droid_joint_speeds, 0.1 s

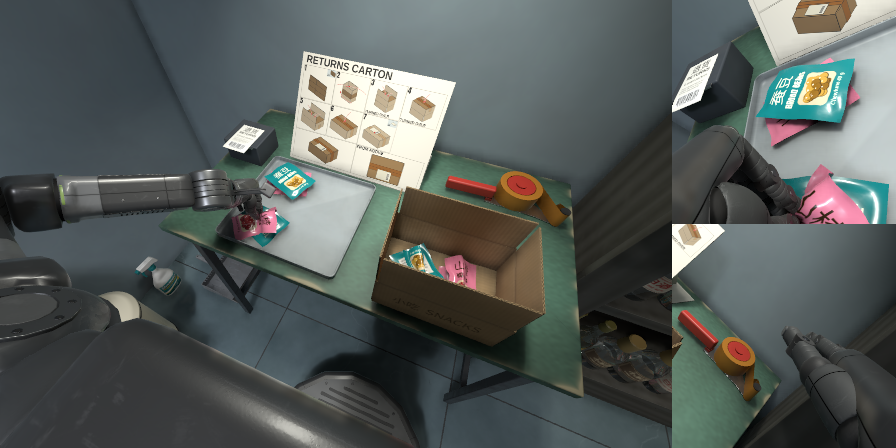R joints 33 99 -36 125 71 -32 29, 426 -361 1042, 27 7 -96, 93 25 28, 30, tips 56 104 75, 27 144 97, 4 154 102, -17 145 98, -40 123 85. L joints 47 76 -78 109 29 -48 83, 425 401 806, 2 -7 -100, -93 -37 1, 0, tips 10 -35 125, 20 -47 124, 3 -50 127, -13 -47 122, -28 -49 109. Torso joints 319. Base. Head 22 53. Camera 70 29 1400, 54 23 -81, 38 -92 -1

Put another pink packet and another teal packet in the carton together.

[0.00, 0.00, 0.00, 0.00, 0.00, 0.00, 0.00, 0.69, 0.000, 0.000, 0.000, 0.000, 0.000, 0.000, 0.000, 0.000, 0.000, 0.000, 0.000, 0.000, 0.000, 0.000, 0.000, 0.14, 0.16, 0.11, 0.22, 0.26, -0.16, -0.18, 1.00, 0.000, 0.000, 0.000, 0.000, 0.000, 0.000, 0.000, 0.000, 0.000, 0.000, 0.000, 0.000, 0.000, 0.000, 0.000, 0.000, 0.000, 0.000, 0.00, 0.00, 0.00]
